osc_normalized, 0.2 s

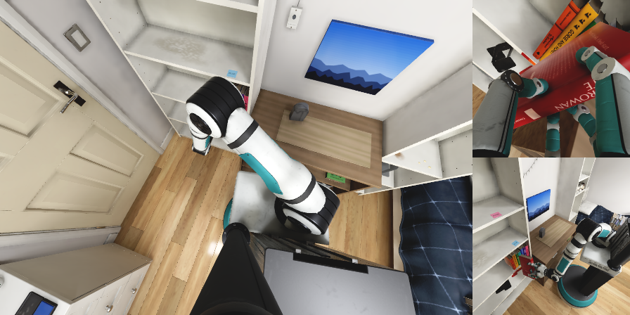R 499 398 129, 88 -2 -47, -15 -96 -25, 30, tips 0 -20 144, 60 -21 152, 11 21 147, -12 21 147, -64 -21 152. Base. Camera -3 199 904, 36 5 -93, 16 -99 0

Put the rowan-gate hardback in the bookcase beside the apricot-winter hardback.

[0.099, 0.203, -0.043, -0.140, -0.129, 0.098, 0.82, 0.000, 0.000, 0.000, 0.000, 0.000, 0.000, 0.000, 0.000, 0.000, 0.000, 0.000, 0.000, 0.000, 0.000, 0.000, 0.000, 0.000, 0.000]
